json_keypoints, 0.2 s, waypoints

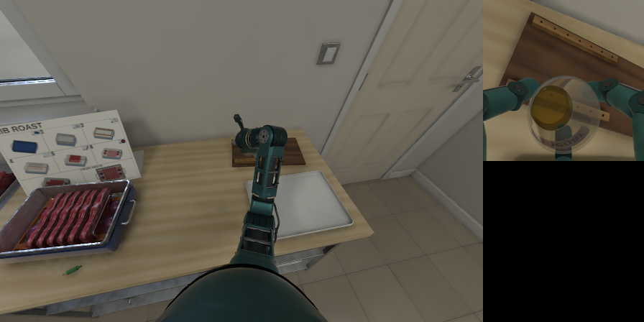R 662 -35 153, 69 -7 -72, -8 -100 2, 52, tips 0 -36 152, 25 14 151, -33 19 152. Base. Head 0 47. Camera 110 0 639, 68 0 -73, 0 -100 0
{"arm": {"points": [579.3, -26.5, 239.6, 664.7, 0.5, 152.1, 658.8, -71.0, 153.7], "thumb": [0.0, -35.9, 151.8], "index": [24.7, 14.3, 150.7], "middle": [-32.9, 19.0, 151.9]}, "base": [0.0, 0.0, 0.000], "head": [-0.001, 0.821]}

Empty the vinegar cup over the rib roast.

{"arm": {"points": [560.2, 17.7, 241.7, 642.7, 43.7, 153.9, 642.5, -12.8, 155.2], "thumb": [-1.0, -22.9, 147.8], "index": [20.3, 12.3, 149.4], "middle": [-17.0, 4.0, 144.9]}}
